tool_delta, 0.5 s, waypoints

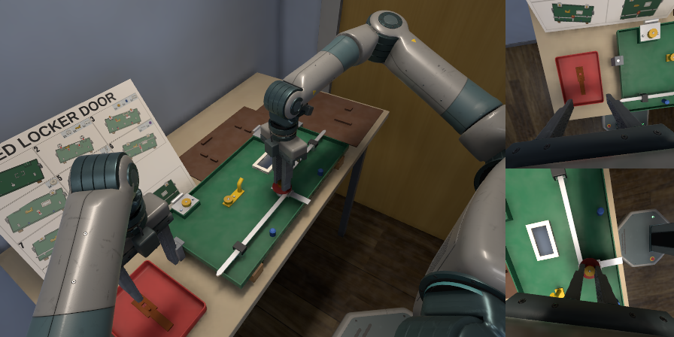R 52 638 616, 0 100 0, 56 0 -83, 24. L -212 558 304, 0 100 0, 58 0 81, 80. Camera 686, -3 69 73, 100 5 0

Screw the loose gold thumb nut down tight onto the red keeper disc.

R500501501500500656476 L500500500500500500500
